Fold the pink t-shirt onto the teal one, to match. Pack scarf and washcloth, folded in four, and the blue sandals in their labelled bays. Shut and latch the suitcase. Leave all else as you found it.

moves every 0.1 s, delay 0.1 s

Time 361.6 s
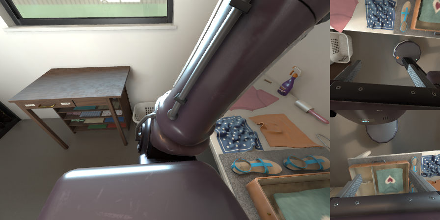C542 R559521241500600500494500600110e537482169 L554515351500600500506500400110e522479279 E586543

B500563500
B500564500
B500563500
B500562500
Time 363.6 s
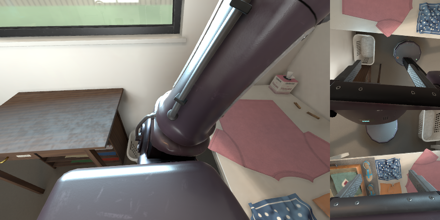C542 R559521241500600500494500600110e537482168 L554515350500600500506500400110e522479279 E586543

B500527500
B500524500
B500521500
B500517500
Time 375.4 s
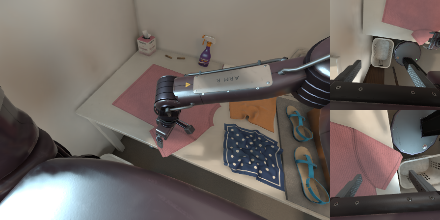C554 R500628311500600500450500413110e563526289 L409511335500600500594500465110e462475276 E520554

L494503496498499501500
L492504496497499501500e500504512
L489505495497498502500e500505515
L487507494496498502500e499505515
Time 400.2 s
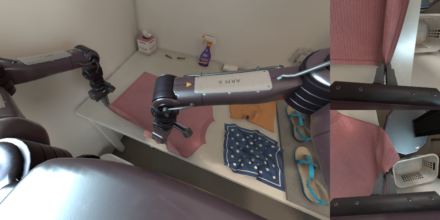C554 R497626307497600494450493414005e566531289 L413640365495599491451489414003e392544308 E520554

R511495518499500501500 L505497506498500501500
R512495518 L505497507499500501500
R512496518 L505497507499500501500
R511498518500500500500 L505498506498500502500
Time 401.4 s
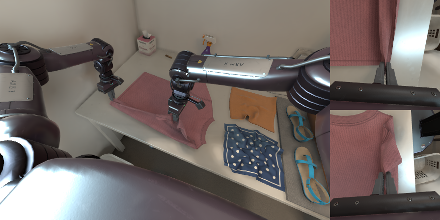C554 R512626332494599490451489414005e566531289 L419640375491598484451481415003e408544321 E520554

R511508516499500501500 L505501505498500502500
R511510516 L505502505
R510511515500500501500 L504503505499500501500
R509513514499500501500 L503504505498500501500
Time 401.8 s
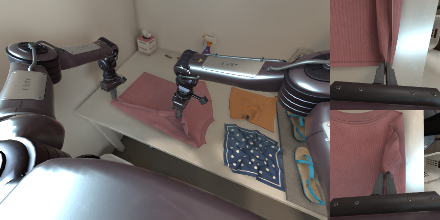C554 R516630340493599489450487414005e562535290 L421641378489598481452478415003e415546324 E520554

R509514512 L503505504498500501500
R507516510499500500500 L504505503498500502500
R506517508499500500500 L503505501498500502500
R505518507 L502505500498500501500
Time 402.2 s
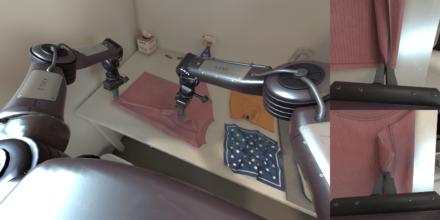C554 R519637346492599486451484414005e556541291 L423644381487597478452474416003e424550328 E520554

R505517505500500501500 L502505500498500501500
R504516503499500501500 L502505499e526512506
R503514501 L502504498499500501500e522509503
R501511500 L500502497499500501500
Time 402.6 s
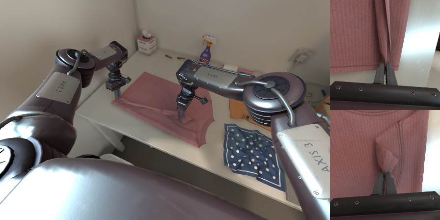C554 R521646349491598485451482415005e551548292 L423648382486596475452472417003e433554329 E520554

R502506498
L501498496
R501499497
hold
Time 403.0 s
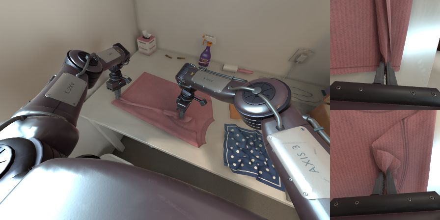C554 R521648349491598485451482415005e550549292 L423648383486596475452471417003e435555330 E520554

hold
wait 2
R501499496
hold
R502499496
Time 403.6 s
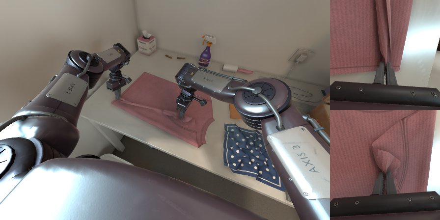C554 R521648349491598485451483415005e550549292 L423648383486596475452471417003e435555330 E520554

hold
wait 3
R501499497500500500525 L500499495500500500527
hold
hold
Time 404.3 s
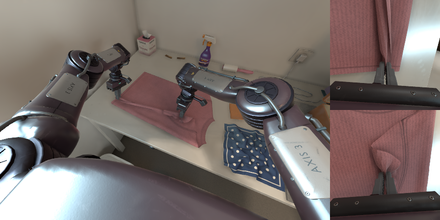C554 R522648349491598485451483415005e551549292 L423648383486596475452471417003e435555330 E520554

L501498495
hold
hold
R501499498500500500515 L501498496500500501515
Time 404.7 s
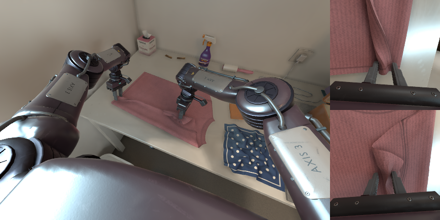C554 R522648349491598485451483415030e551549292 L423648382486596474452471417030e435555330 E520554

hold
hold
L500498495
R500499497
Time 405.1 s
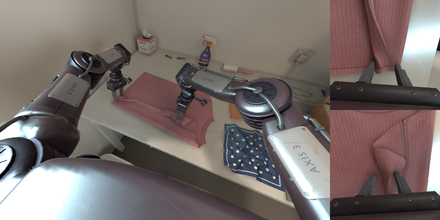C554 R522648349491598485451482415045e550549292 L423648383485595474453470417045e436555330 E520554

hold
R501499497500500500504 L500499493501500499504
R501497497502500499500 L500498492503500498500
R502496500505500498525 L502495496507500496525
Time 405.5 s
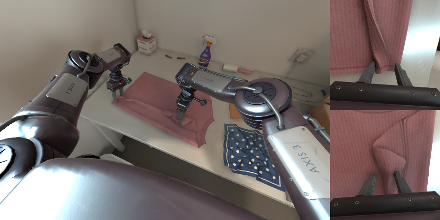C554 R521648349492599485451483415046e551548291 L423648382486596475452471417045e429552329 E520554

R506498504507500496500 L506496503511500494500
R510501508508501495500 L508498509512500494500
R512502511508500496500 L509501513511500494500
R512502513508500496500 L510502515510500494500
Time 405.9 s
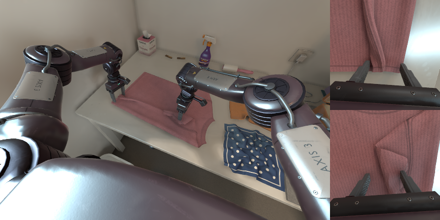C554 R524647352498600495450495414070e555547292 L426647385494599490451488414070e415548324 E520554

R512502514508500496500e500509500 L511502515510500494500
R512500514507500496500e498512499 L510500515509500495500
R513499514507500496500 L510499515507500496500
R512498515507500496500 L510498515506500497500
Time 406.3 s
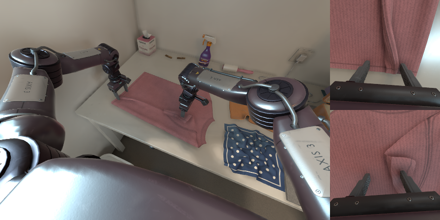C554 R529648359504600506450507414070e556549291 L430648392502600504450504413070e412549323 E520554

R512497515507500496500 L509497514506500497500
R510495512507500496500e498506501 L508496512505500497500
R507493508506500497500 L506496508504500498500
R506493505504500498500 L506494506504500498500
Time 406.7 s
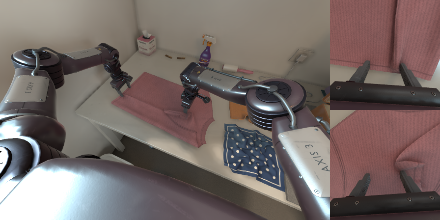C554 R534647366510598516451519415070e557550291 L433648398506599511451513414070e412550323 E520554

R504491505503500498500 L504491504504500498500
R503488503503500498500 L503487503503500498500
R503485502503500499500 L503485503503500498500
R504484502503500499500 L503482503503500499500
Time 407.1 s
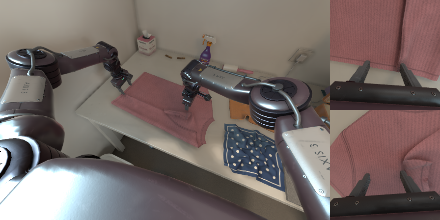C554 R535643368512597521452524416070e559547291 L435644401509598516451519415070e409548321 E520554

R504482502502500499500 L503479502503500499500
R502481501502500499500 L503479501503500498500
R501481500502500499500 L501479500503500498500
R502483499502500499500 L500481499502500499500
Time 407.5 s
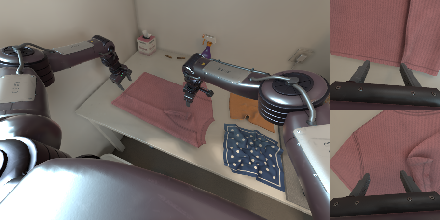C554 R536635370514596524452528417070e560542291 L436635403512597521452524416070e405545319 E520554

R502485499502500499500 L502484499
R502490499 L502489499501500500500
L501494499
hold
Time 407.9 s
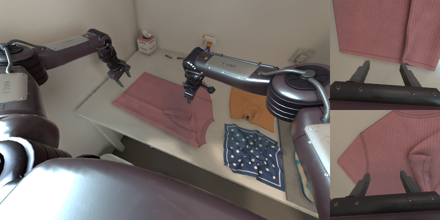C554 R536630370515595526452530417070e562540291 L436630403512597523452526416070e404544318 E520554

R500499498
hold
hold
hold
R501499499 L502498497
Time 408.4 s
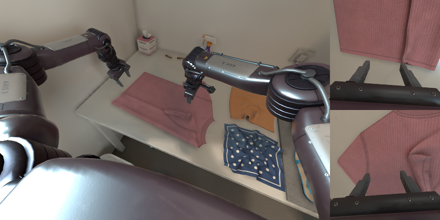C554 R536630370515595526452530417070e562540291 L436630403512597523452526416070e404544318 E520554

L502497496
R500499498
hold
hold
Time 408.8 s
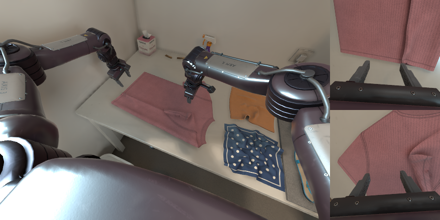C554 R536630370515595526452530417070e561540291 L436629402512597523452526416070e404543318 E520554

hold
B502500500
B508500501
B516499502
L501501501 B524498503
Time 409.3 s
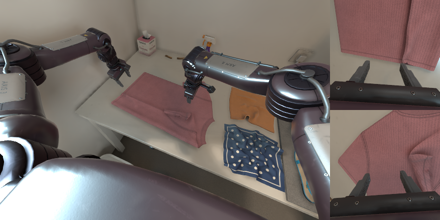C554 R537629371515595527452531418070e562540293 L436629403512597523452526416070e405544320 E520554

B530498504
B535498505
B539498505
B542498506
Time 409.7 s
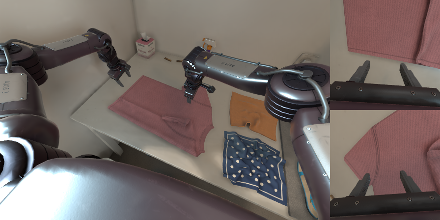C554 R536630371515595526452530417070e562540293 L436630403512597522452525416070e405544320 E520554

B544497506
B545497506
B544497506
B542498505
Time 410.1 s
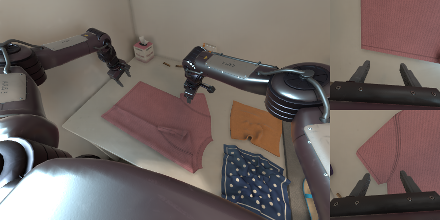C554 R536630371515595526452530417070e562540293 L436629403512597523452526416070e404543320 E520554

B539498505
B534498505
B528498504
R501498497 B521499503
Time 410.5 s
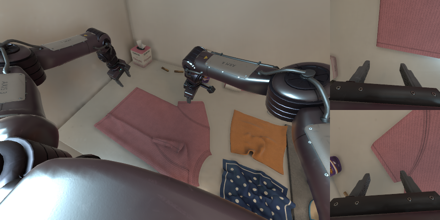C554 R536630370515595526452530417070e562539291 L436630402512597522452525416070e404543318 E520554

B515499502
B508499501
hold
hold
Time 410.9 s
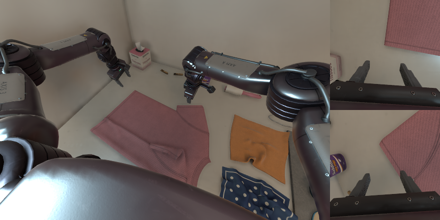C554 R536630370515595526452530417070e561539290 L436629402512597522452526416070e403543317 E520554

hold
hold
hold
hold
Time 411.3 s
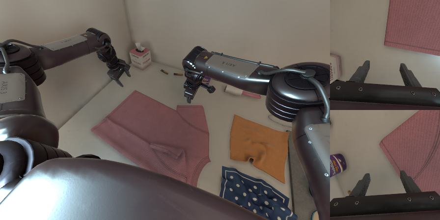C554 R536630371515595526452530417070e562540291 L436629403512597523452526416070e404543318 E520554

hold
hold
hold
R502499498500500500494 L501499498500500500494
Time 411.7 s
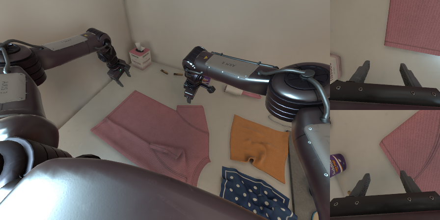C554 R536630371515595526452530417070e562540291 L436629403512597523452526416070e404543318 E520554

R506502495497501502500 L505502496498501502500
R512506491494501504484 L510506493495501503484
R517509487491502506500 L515508490492502504500
R521510485489503507492 L517510488490502506476
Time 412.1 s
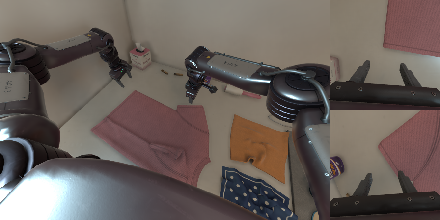C554 R540632368512597520450523416054e564541291 L439632401510598517450520416063e410544321 E520554

R520510485489502507500 L517510488490502506500
R518509487490502506496 L515509489492502505496
R514507488492502504500 L511506491494502504500
R510503490494501503500 L507504493495501503500
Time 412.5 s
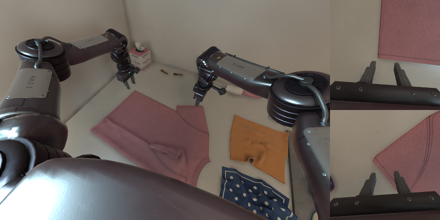C554 R547636363502600504446505416042e564545290 L445636397502600504446504416042e421545327 E520554

R506501493 L504502495
hold
R501499496500500500500
hold
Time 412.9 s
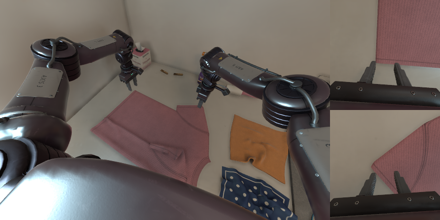C554 R549637362500600500445500416042e563546291 L447637396500600500446500416042e424546328 E520554

hold
hold
R501500497
R501500496
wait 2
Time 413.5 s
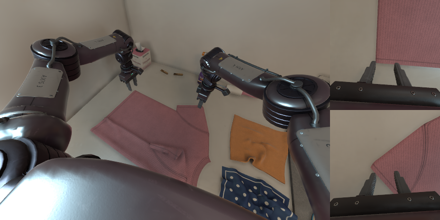C554 R550637362500600500445500416042e564546291 L447637396500600500446500416042e424546328 E520554

hold
R501503498 L500503497
R501508499 L499508497
R501513500 L499513497
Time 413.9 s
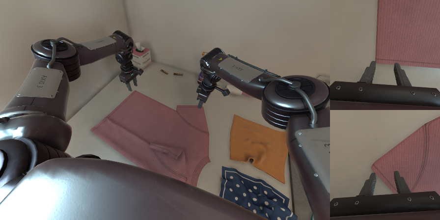C554 R550639362500600500445500416042e562548291 L447639396500600500446500416042e424547328 E520554

R502515500 L499515498499501500500
R502516499 L500516497
R502516498 L500515497
R501515497 L500514497
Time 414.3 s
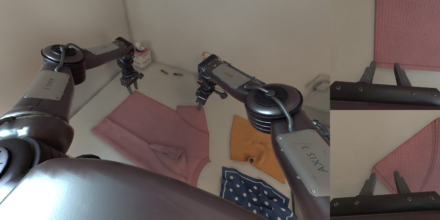C554 R550647363500600500445500416042e556554291 L446647395500600499445499416042e426551328 E520554

R500513496 L500512498
R500510496 L500510498
R501507496 L500507497
L501503497
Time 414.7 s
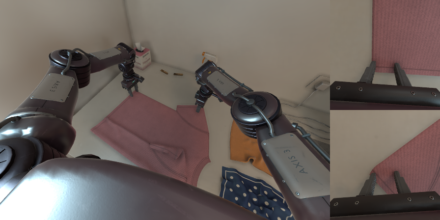C554 R550652364500600500445500416042e551559290 L446652395500600499445499417042e428553328 E520554

hold
hold
R501500495 L500499498
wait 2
L500499497
hold
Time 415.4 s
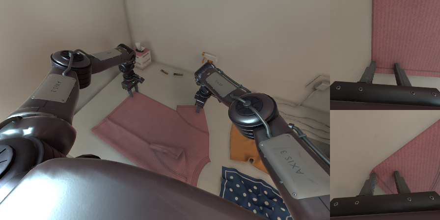C554 R550652364500600500445500416042e551559291 L446652395500600499445500416042e428554328 E520554

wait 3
R501500495 L500500497
R501501495 L500501497
L500501498
R501502495
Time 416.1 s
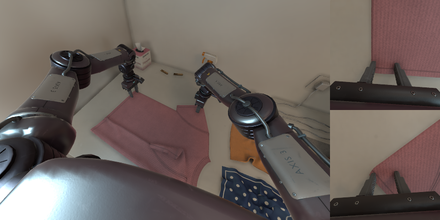C554 R550652364500600500445500416042e551560291 L446652396500600500445500416042e428554329 E520554

L500501498
L500502498
hold
R501502495500500500495 L500502498500500500494
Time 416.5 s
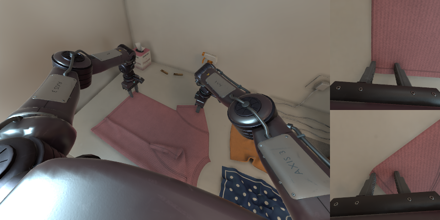C554 R550652364500600500445500416042e551560291 L446652396500600499445500416042e429554329 E520554

hold
R501503495
hold
R500502495
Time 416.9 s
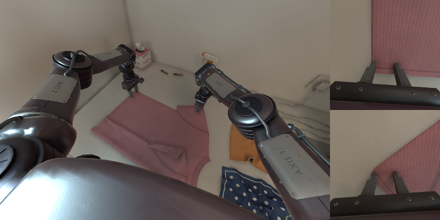C554 R550652365500600500445500416038e551560291 L446652396500600499445499416037e429554329 E520554

L501501498
R500502495500500500496 L501501498501500500497
hold
L501502498500500500500
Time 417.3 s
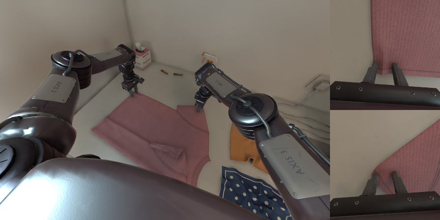C554 R550652364500600501445501416034e551560291 L446652396500600500445500416034e428554329 E520554

L501501498
R501503495499500500496 L501501498500500500495
hold
R500502495500500500500
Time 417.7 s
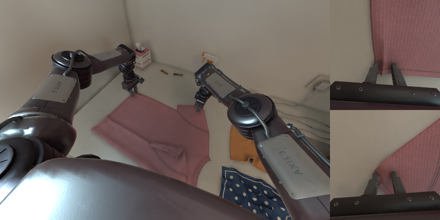C554 R551652364500600500445500416030e550560291 L446652396500600499445500416029e429554329 E520554

hold
R500503495500500500496 L501502498500500500496
hold
L500501498
